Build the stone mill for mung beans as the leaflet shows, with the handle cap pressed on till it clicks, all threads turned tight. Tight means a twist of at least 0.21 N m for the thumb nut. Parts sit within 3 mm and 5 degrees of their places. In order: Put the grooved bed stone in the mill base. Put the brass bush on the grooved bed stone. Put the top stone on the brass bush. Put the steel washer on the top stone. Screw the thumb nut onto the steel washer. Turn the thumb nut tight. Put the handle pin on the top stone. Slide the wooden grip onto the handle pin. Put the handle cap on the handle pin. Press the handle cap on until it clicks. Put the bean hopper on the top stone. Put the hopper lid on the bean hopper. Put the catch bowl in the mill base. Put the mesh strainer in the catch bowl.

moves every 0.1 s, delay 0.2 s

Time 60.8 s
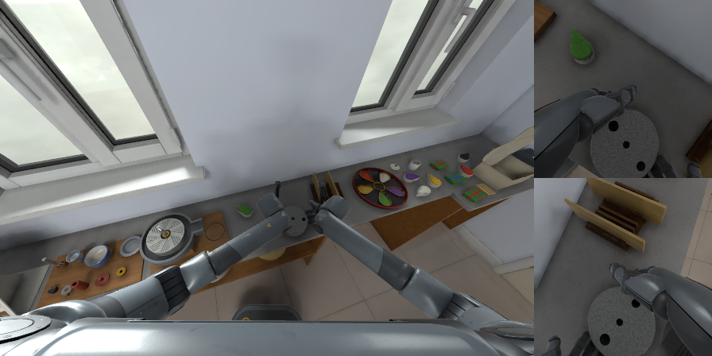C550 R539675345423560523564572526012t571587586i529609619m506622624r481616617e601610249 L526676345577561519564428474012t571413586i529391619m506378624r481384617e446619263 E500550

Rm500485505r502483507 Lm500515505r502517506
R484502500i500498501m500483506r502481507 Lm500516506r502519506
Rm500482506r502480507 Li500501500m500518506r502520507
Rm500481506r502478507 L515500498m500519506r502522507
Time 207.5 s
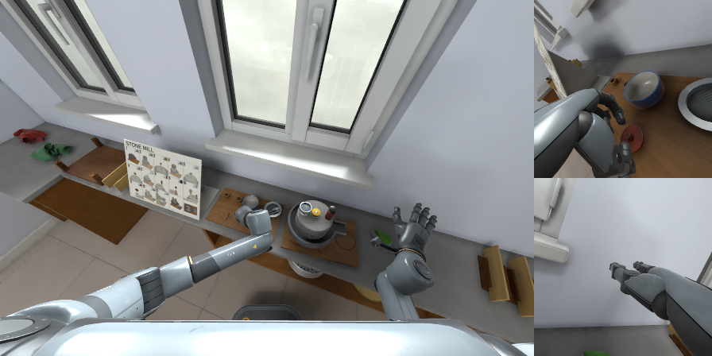C550 R617648315519582554571450549046t571587586i534646593m506655600r478648593e571611191 L482687339499600503567503426015t517475607i526433609m506456575r487460566e432618262 E500550

L500506500
L500503500
hold
hold
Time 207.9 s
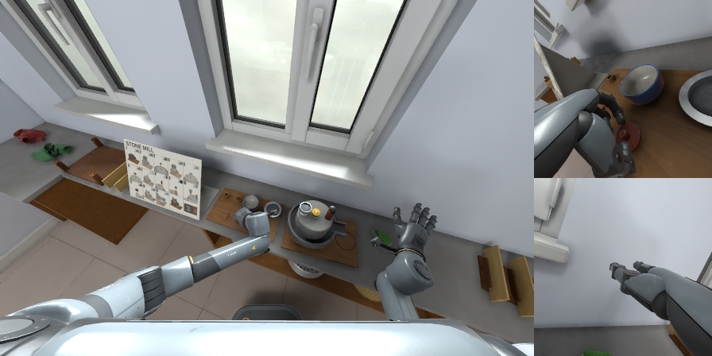C550 R617649315519582554571450549046t571587586i534646593m506655600r478648593e571611191 L481691339499600503567503426015t517475607i526433609m506456575r487460566e433618263 E500550

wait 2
L500501500
hold
L500501500
hold
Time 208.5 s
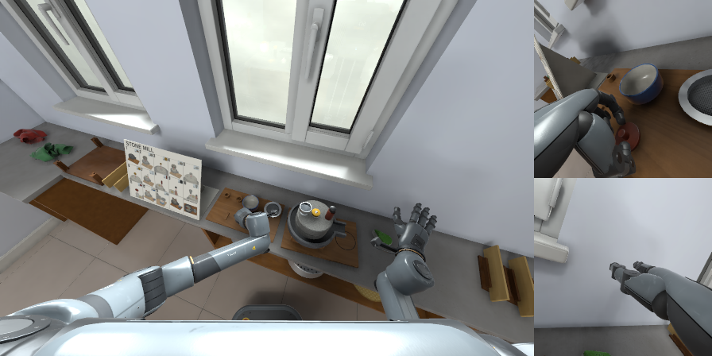C550 R617648315519582554571450549046t571587586i534646593m506655600r478648593e571611191 L481692339499600503567503426015t517475607i526433609m506456575r487460566e433618263 E500550

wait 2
Lt500495500i499505500
hold
Li499505500
Lt500498500i499505500
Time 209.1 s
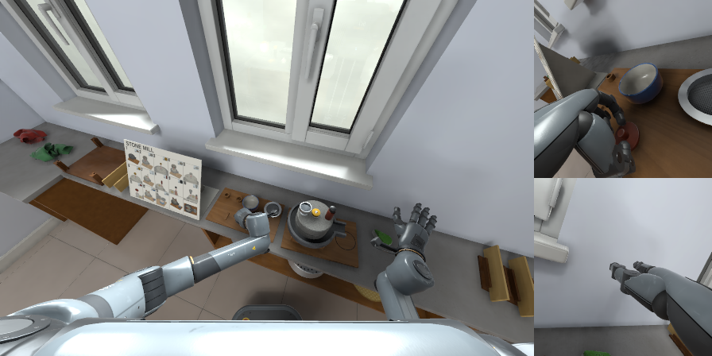C550 R617648315519582554571450549046t571587586i534646593m506655600r478648593e571611191 L481692339499600503567503426011t517473607i526435609m506456575r487460566e433618263 E500550

Li499505500
Lt500498500i499505500
Lt500497500i499505500
Lt500497500i499505500
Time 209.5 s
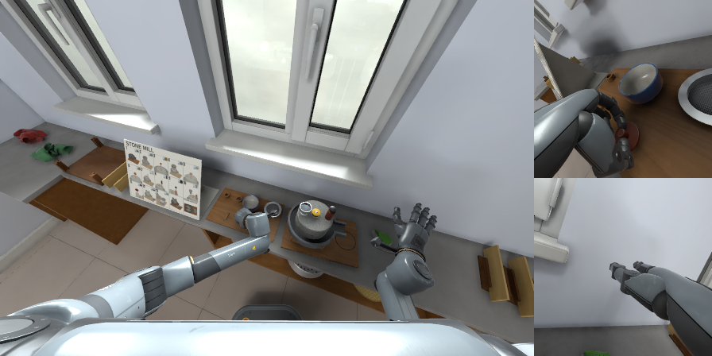C550 R617648315519582554571450549046t571587586i534646593m506655600r478648593e571611191 L481692339499600503567503426005t517470608i525441609m506456575r487460566e433618263 E500550

Lt500500499i500501499m500500499
L500501500t501498498i500503497m500500497r500500498
Lt501496498r500500497
Lm500500497r500500497
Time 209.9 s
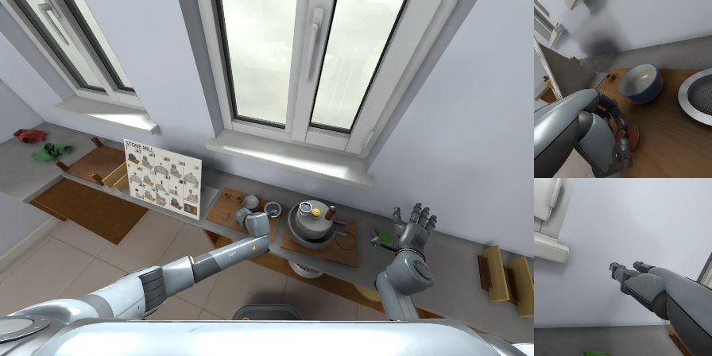C550 R617648315519582554571450549046t571587586i534646593m506655600r478648593e571611191 L481692339499600503567503426003t517469608i525444609m506456575r487460566e433618263 E500550

Lt501495499i500504499m500500497r500500497
Lm500500497r500500497
L500501500i500505498m500500497r500500497
Lm500500497r500500497
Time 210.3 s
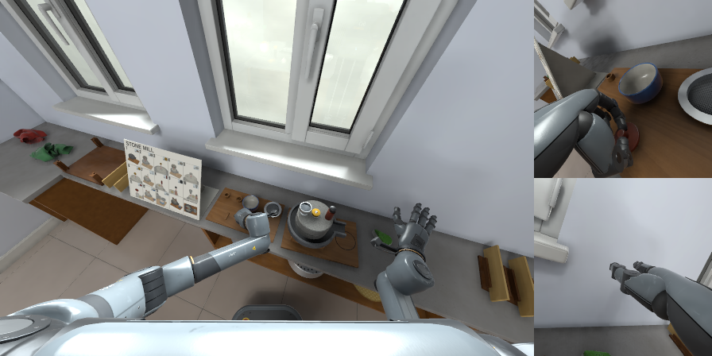C550 R617648315519582554571450549046t571587586i534646593m506655600r478648593e571611191 L481692339499600503567503426002t517468607i525444609m506456571r487460562e433618263 E500550

hold
Lm500500497r500499497
hold
Lm500500497
Lm500499498r500499499
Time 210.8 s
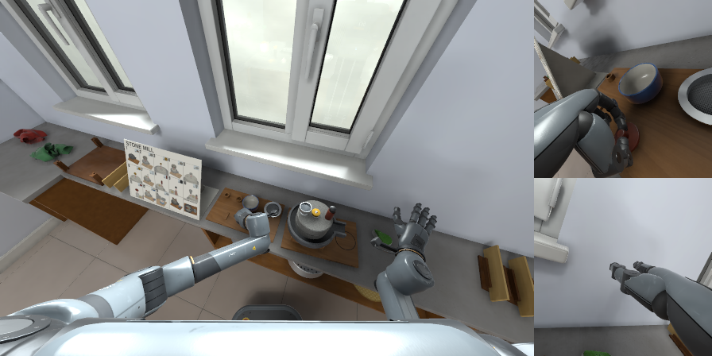C550 R617648315519582554571450549046t571587586i534646593m506655600r478648593e571611191 L481692340499600503567503426002t517468607i525444609m506456567r487459558e433618263 E500550

hold
hold
L500493500
L501485500500501501500
L503475499500503501500
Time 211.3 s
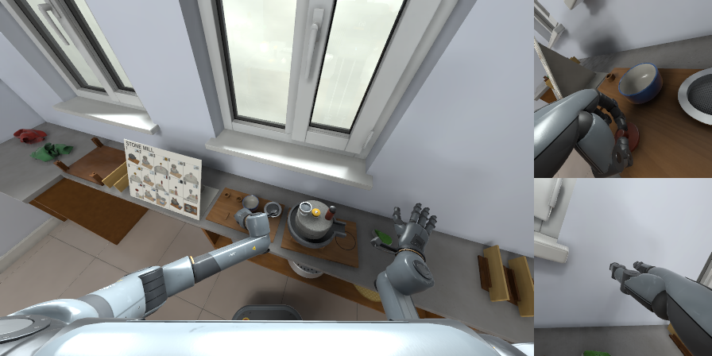C550 R617648315519582554571450549046t571587586i534646593m506655600r478648593e571611191 L481692340499600503567503426002t517468607i525444609m506455564r487458557e433618263 E500550

L507468499500505500500
L515463498500510500500
L522461498500515500500e491494508
L525461497500517500500e492493511
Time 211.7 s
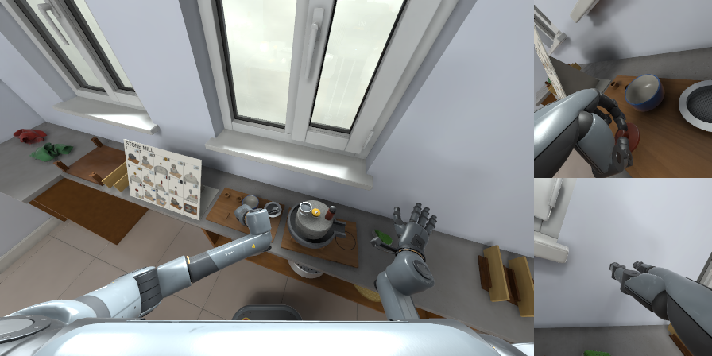C550 R617648315519582554571450549046t571587586i534646593m506655600r478648593e571611191 L482682339499600503564503423002t517468607i525445609m506455564r487458557e430617262 E500550

L526460497500517500500e495493511
L526460497500517500500e497493512
L526460497500517500500e499493513
L526461497500517500500e501493514
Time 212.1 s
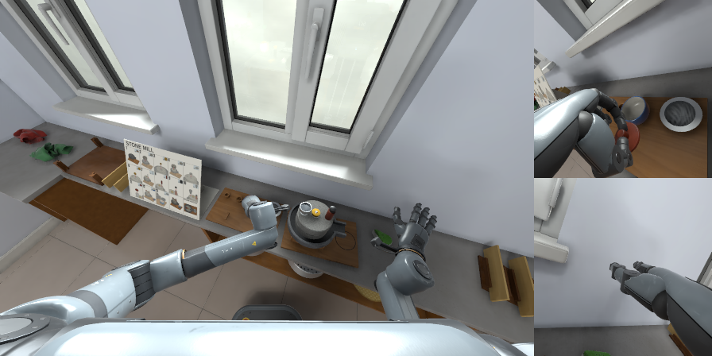C550 R617648315519582554571450549046t571587586i534646593m506655600r478648593e571611191 L493664338500600504543504410002t517468607i525445609m506455564r487458557e427614266 E500550

L527463497500517500500e503492515
L530467496500517500500e507492516
L534471496500517500500e511493517
L538477496500518499500e515493517
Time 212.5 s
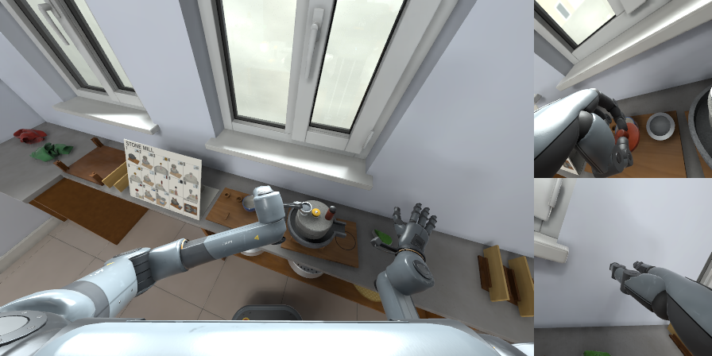C550 R617648315519582554571450549046t571587586i534646593m506655600r478648593e571611191 L505647337500600504518504402002t517468607i525445609m506455564r487458557e427611272 E500550

L541482495500518499500e518493517
L543487495500517500500e522493516
L543491495500516500500e523493515
L537497495500514500500e520494511
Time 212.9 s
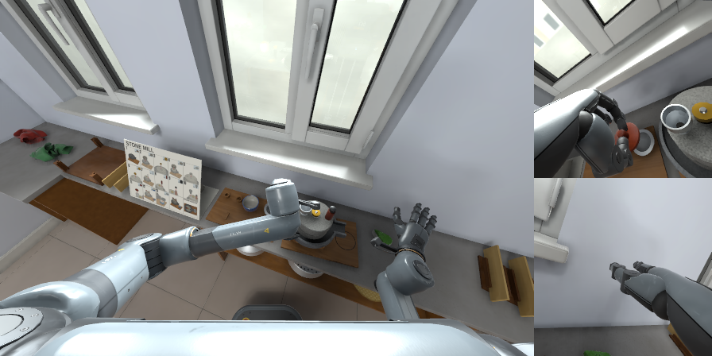C550 R617648315519582554571450549046t571587586i534646593m506655600r478648593e571611191 L521637335502600504491504400002t517468607i525445609m506455564r487458557e434608280 E500550

L529502496500511499500e515496507
L517507498500506499500
L506510499
L500508500
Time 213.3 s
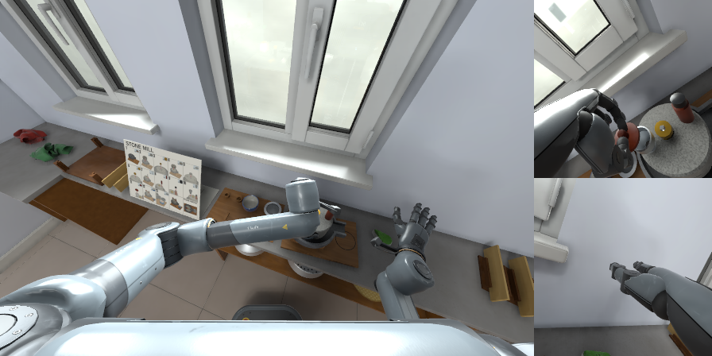C550 R617648315519582554571450549046t571587586i534646593m506655600r478648593e570611191 L537635333502600503471504404002t517468607i525445609m506455564r487458557e442605285 E500550

hold
hold
hold
hold
